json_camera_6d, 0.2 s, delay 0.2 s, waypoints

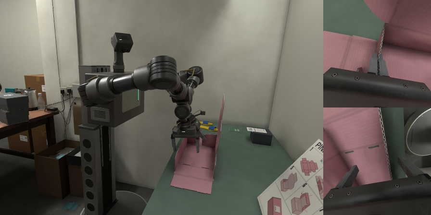R 124 214 969, 11 97 23, -95 3 32, 107. L 256 187 1156, 58 81 0, -30 22 -93, 2. Base. Camera 493, 3 -97 -23
{"right": {"position": [0.124, 0.214, 0.969], "rotation": [-0.298, 0.250, -0.921, -0.948, 0.035, 0.316], "gripper": 0.107}, "left": {"position": [0.256, 0.187, 1.156], "rotation": [0.757, -0.540, -0.368, -0.298, 0.216, -0.930], "gripper": 0.002}, "base": [0.000, 0.000, 0.000]}

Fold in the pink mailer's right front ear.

{"right": {"position": [0.118, 0.225, 0.918], "rotation": [-0.296, 0.214, -0.931, -0.945, 0.073, 0.318], "gripper": 0.110}, "left": {"position": [0.255, 0.194, 1.158], "rotation": [0.758, -0.538, -0.369, -0.299, 0.217, -0.929], "gripper": 0.000}, "base": [0.000, 0.000, 0.000]}
